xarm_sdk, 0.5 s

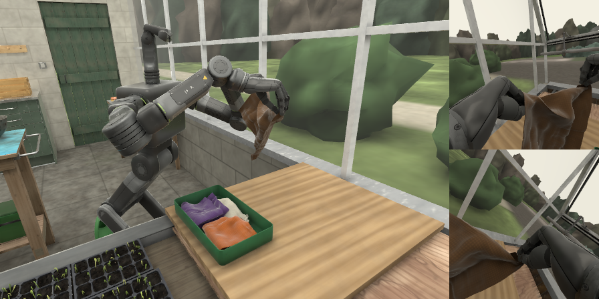R 592 -192 1190, 43 18 -88, 83 30 47, 0, tips 13 40 125, 22 50 126, 3 51 125, -12 47 122, -27 49 109. L 488 26 1192, 53 -48 -70, -85 -26 -47, 0, tips 15 -39 125, 21 -49 125, 4 -48 126, -13 -47 122, -28 -49 109. Base. Camera 720 -1007 1379, -34 87 -36, 94 35 -4
right.set_servo_cartesian([592.4, -191.7, 1189.7, 152.2, -0.8, 110.5])
right.set_gripper_position(0)
right.move_thumb(13.3, 40.2, 125.1)
right.move_index(21.9, 50.2, 125.7)
right.move_middle(3.5, 51.0, 125.2)
right.move_ring(-12.5, 46.7, 121.9)
right.move_little(-27.1, 48.6, 109.5)
left.set_servo_cartesian([487.9, 25.7, 1191.7, -146.2, -32.8, -93.1])
left.set_gripper_position(0)
left.move_thumb(15.1, -38.8, 125.0)
left.move_index(21.2, -48.8, 125.1)
left.move_middle(4.4, -48.0, 125.9)
left.move_ring(-12.9, -47.3, 121.6)
left.move_little(-27.9, -49.0, 109.4)
base.move(0.0, 0.0, 0.0)

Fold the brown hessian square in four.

right.set_servo_cartesian([578.6, -224.2, 1189.9, 152.3, -0.6, 106.7])
right.move_thumb(15.9, 55.3, 119.9)
right.move_index(20.5, 42.1, 122.9)
right.move_middle(3.9, 48.3, 123.7)
right.move_little(-27.0, 48.6, 109.4)
left.set_servo_cartesian([489.3, -0.9, 1192.3, -146.1, -32.8, -97.2])
left.move_thumb(16.0, -51.6, 120.6)
left.move_index(20.4, -42.6, 122.8)
left.move_middle(4.7, -43.5, 123.4)
left.move_ring(-12.9, -47.2, 121.6)
base.move(0.1, -6.3, 3.6)
